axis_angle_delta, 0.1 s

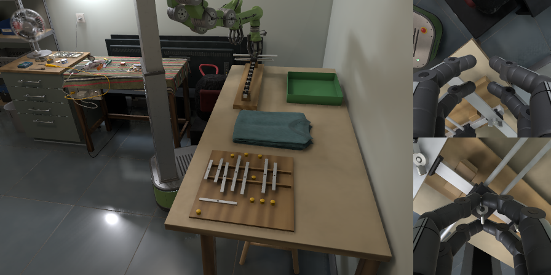R 559 127 134, 0 0 -100, 22 -98 0, 0, tips 18 -8 147, 18 7 146, -18 6 145, -18 -5 145. L 510 341 161, 0 0 -100, 92 40 0, 14, tips 18 15 146, 18 -15 147, -18 -16 147, -18 15 147. Base. Camera -251 -1776 827, 20 82 -54, 96 -26 -4

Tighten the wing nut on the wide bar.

right position: -0.1 0.1 -0.2; rotation: 0.00 0.00 -1.00 29.9; thumb: 0.0 0.9 -0.5; index: 0.0 -1.2 -0.6; middle: 0.0 -1.0 -0.5; ring: 0.0 0.9 -0.5
left position: 0.0 0.0 0.0; gripper: 1.4; thumb: 0.0 0.0 0.0; index: 0.0 -0.1 0.0; middle: 0.0 0.0 0.0; ring: 0.0 0.1 0.0
base: 0.0 0.0 0.0
